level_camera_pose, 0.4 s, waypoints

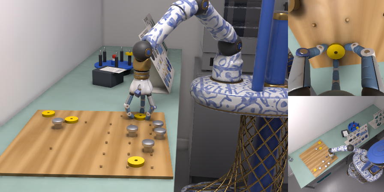R -2 505 1286, -1 100 0, -79 0 61, 53, tips 0 -34 146, 30 17 146, -31 17 146. Base. Camera 530, 1 32 95, 100 -2 0
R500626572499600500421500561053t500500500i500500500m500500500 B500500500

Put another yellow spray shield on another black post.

R500626571500600500421500561043t500505500i499499500m506496500
